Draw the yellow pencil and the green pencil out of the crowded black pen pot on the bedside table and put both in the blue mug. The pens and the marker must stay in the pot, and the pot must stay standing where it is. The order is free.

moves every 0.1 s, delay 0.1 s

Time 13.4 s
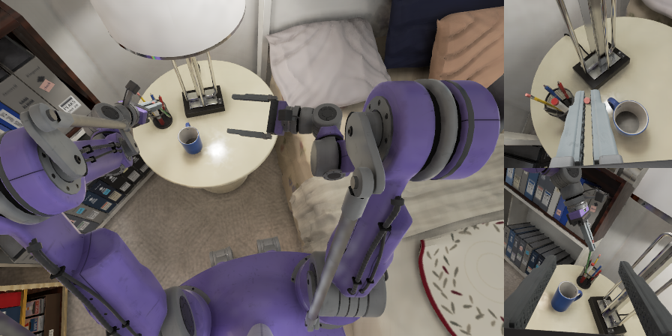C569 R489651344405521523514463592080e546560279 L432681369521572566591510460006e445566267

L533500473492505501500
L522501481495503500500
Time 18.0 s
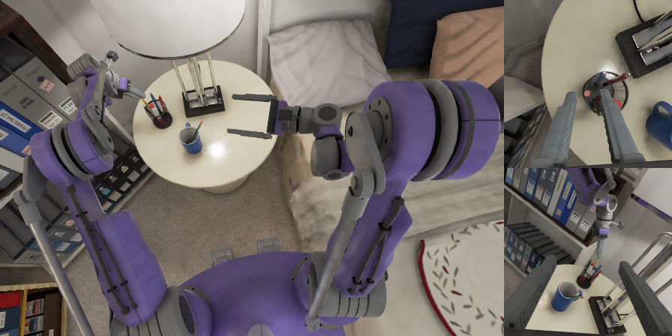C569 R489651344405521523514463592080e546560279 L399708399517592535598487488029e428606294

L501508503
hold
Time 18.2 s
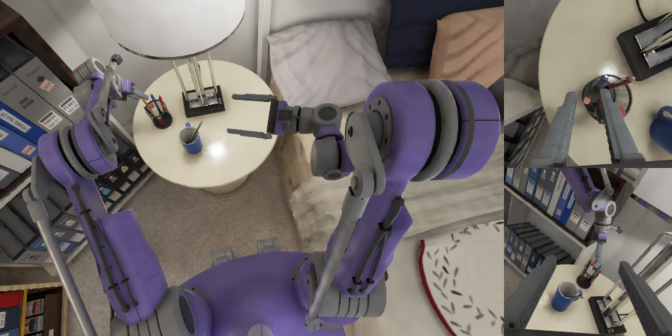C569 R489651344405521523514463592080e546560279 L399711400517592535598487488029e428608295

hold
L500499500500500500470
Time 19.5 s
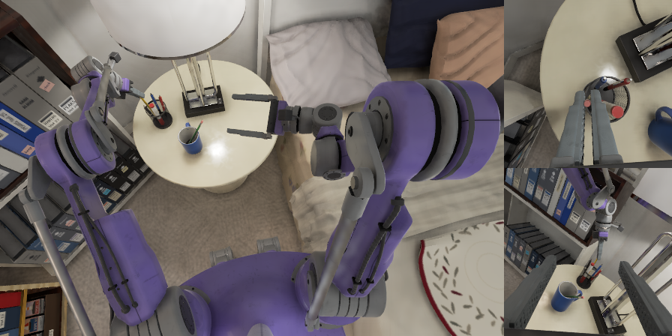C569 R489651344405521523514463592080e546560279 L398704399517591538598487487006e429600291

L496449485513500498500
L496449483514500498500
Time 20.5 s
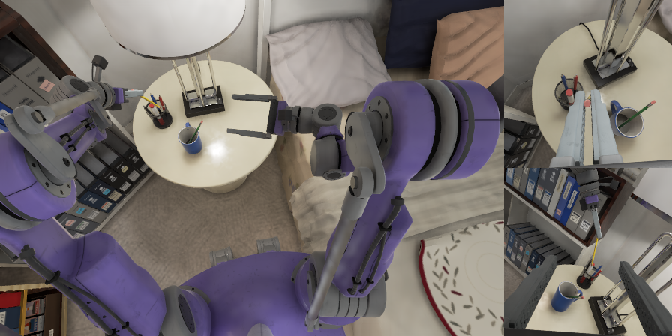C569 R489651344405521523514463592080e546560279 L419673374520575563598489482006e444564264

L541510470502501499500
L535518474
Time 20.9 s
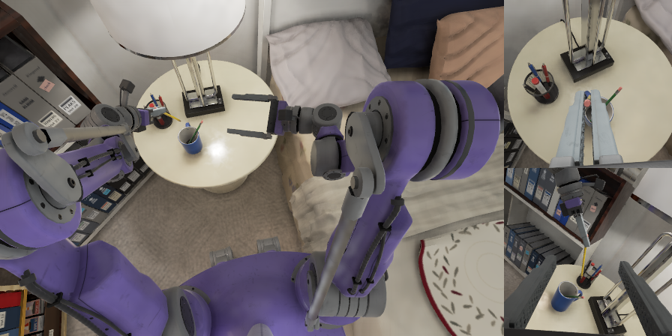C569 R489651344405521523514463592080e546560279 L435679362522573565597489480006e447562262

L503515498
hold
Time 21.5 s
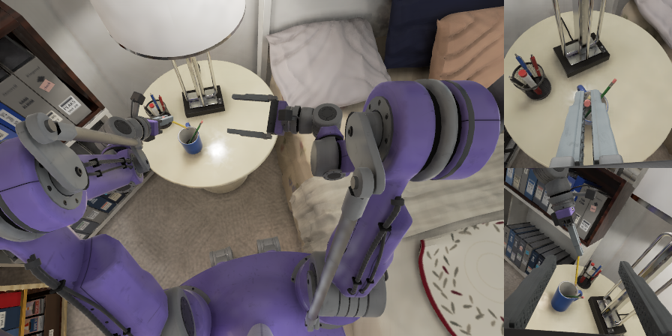C569 R489651344405521523514463592080e546560279 L437684361522573565597489479006e446564265

L502532514489500502500
L503533518485500503500
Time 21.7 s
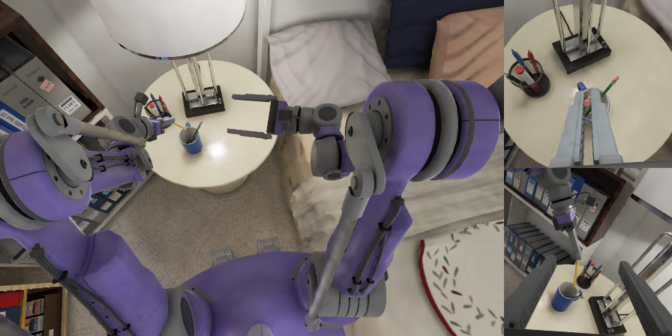C569 R489651344405521523514463592080e546560279 L437689362522575562597489480006e445567269

L503536517485500503500
L503537514488500503500
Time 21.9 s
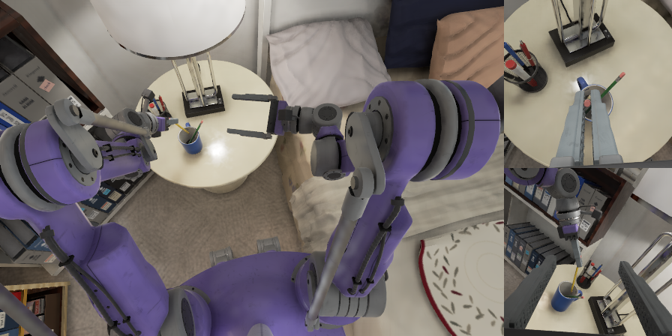C569 R489651344405521523514463592080e546560279 L438698367520584551598488481006e445574278

L501529508493500502500
L500519502497500501523
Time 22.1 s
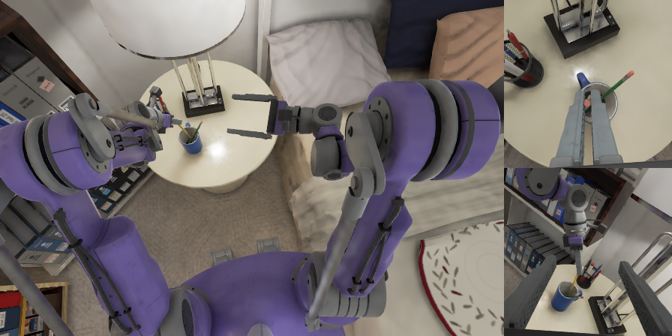C569 R489651344405521523514463592080e546560279 L439706370518588544598489482006e445579283

L500510499
hold
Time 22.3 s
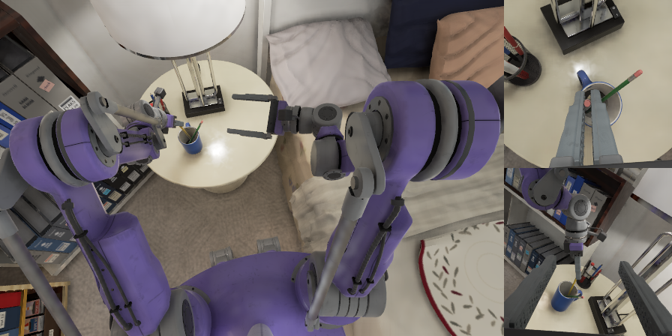C569 R489651344405521523514463592080e546560279 L438710370518589543598489482006e444581284

hold
hold
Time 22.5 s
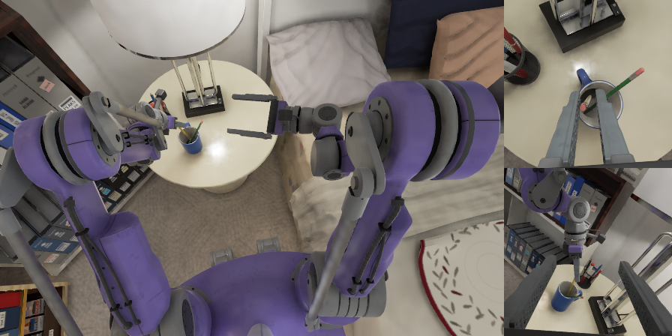C569 R489651344405521523514463592080e546560279 L438710370518589543598489482026e444581284

hold
hold
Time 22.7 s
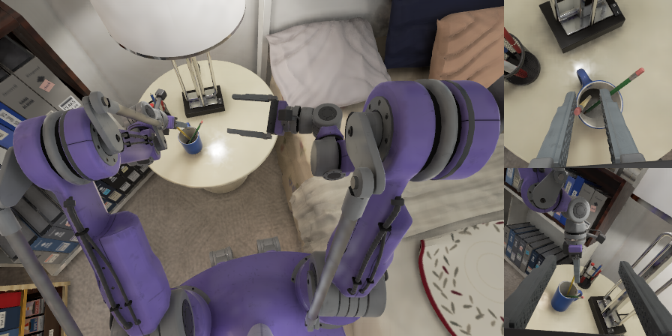C569 R489651344405521523514463592080e546560279 L438710370518589543598489482029e444581284

hold
hold
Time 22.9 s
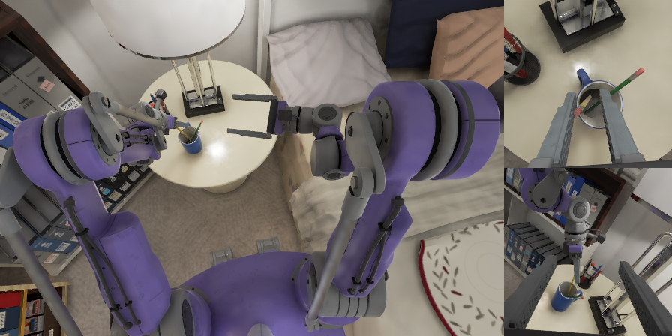C569 R489651344405521523514463592080e546560279 L438710370518589543598489482029e444581284

hold
L498490495
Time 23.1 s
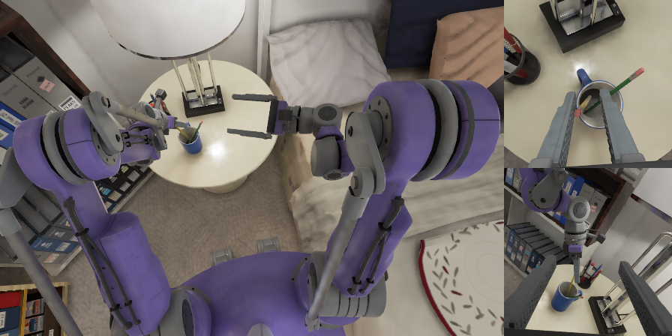C569 R489651344405521523514463592080e546560279 L438710370518589543598489482029e444581284

L496480489
L495473479
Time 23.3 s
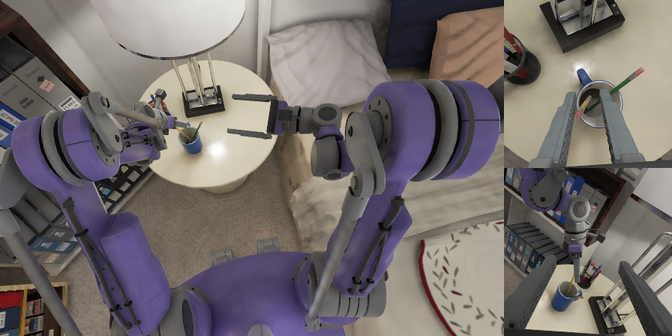C569 R489651344405521523514463592080e546560279 L438707368518589543598489482029e445577281

L495470470
L496472464
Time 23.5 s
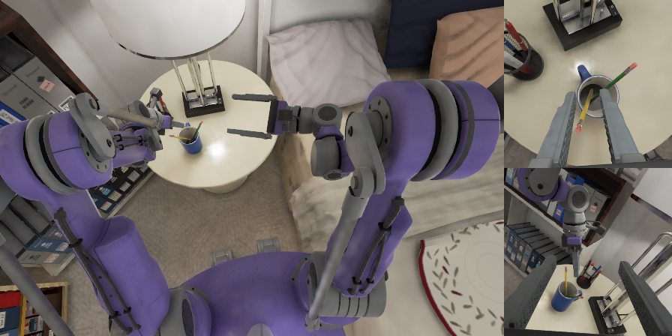C569 R489651344405521523514463592080e546560279 L437701363518589543598489482029e445571274

L497477460
L498481458
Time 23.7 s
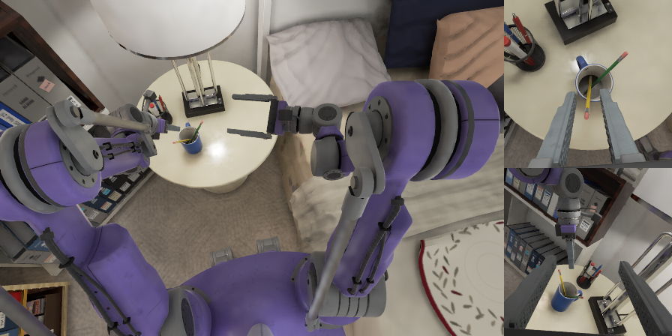C569 R489651344405521523514463592080e546560279 L436696357518589543598489482029e446568271

L499483460
L499487468
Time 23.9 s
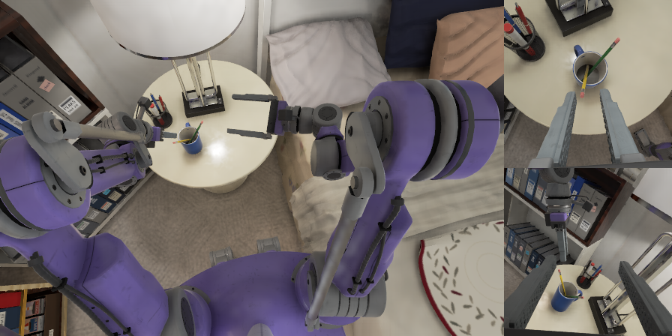C569 R489651344405521523514463592080e546560279 L435691345517589543598489483029e448561260

L499491478
L499495489
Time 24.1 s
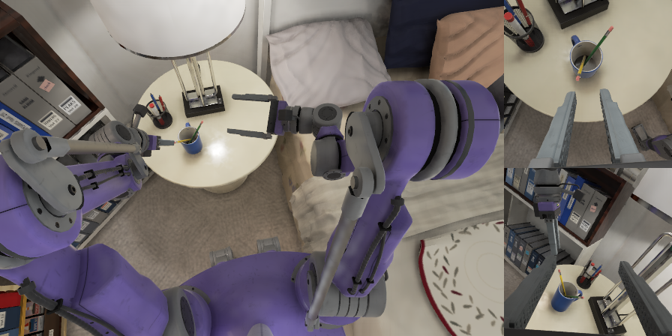C569 R489651344405521523514463592080e546560280 L435688339518588543598489483029e449559256

hold
hold
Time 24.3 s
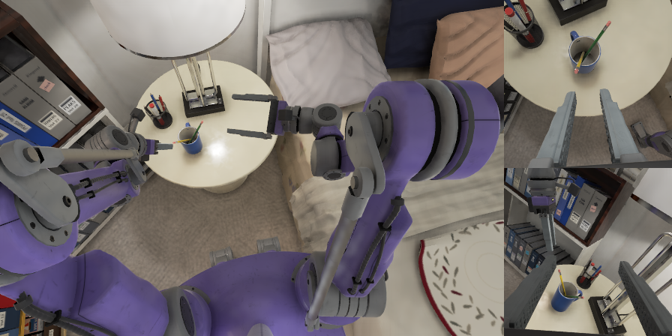C569 R489651344405521523514463592080e546560279 L435687337518589543598489482029e449558255

hold
hold
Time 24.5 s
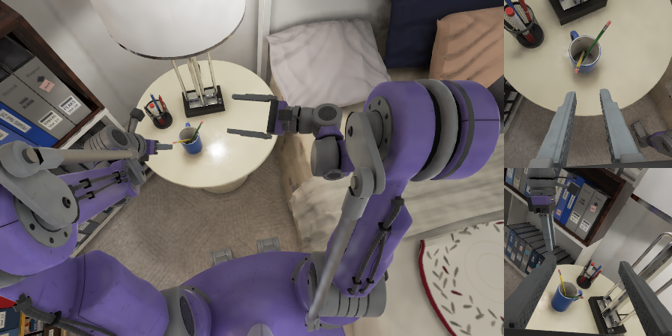C569 R489651344405521523514463592080e546560279 L435687337518589543598489482029e449558255

hold
hold
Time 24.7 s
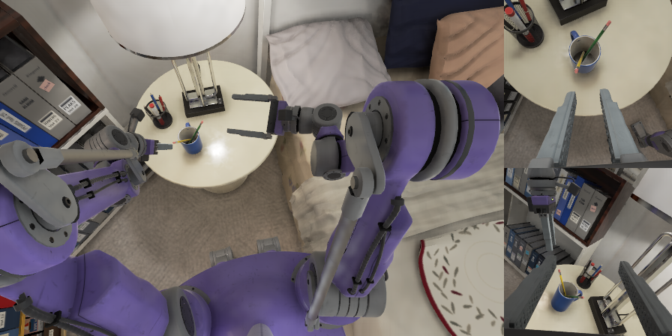C569 R489651344405521523514463592080e546560279 L435687337518589543598489482029e449558255

hold
hold
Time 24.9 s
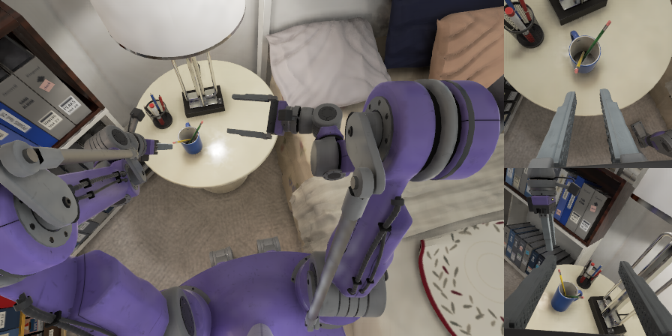C569 R489651344405521523514463592080e546560279 L435687337518589543598489482029e449558255

hold
hold
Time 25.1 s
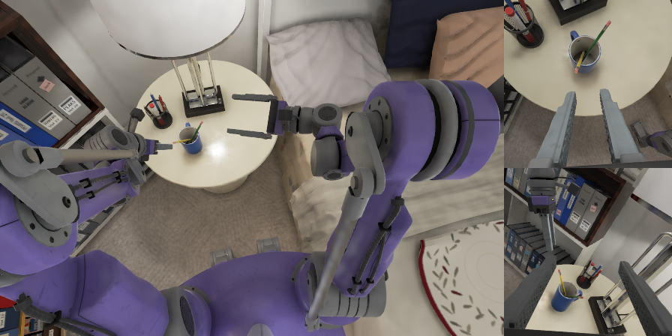C569 R489651344405521523514463592080e546560279 L435687337518589543598489482029e449558255

done
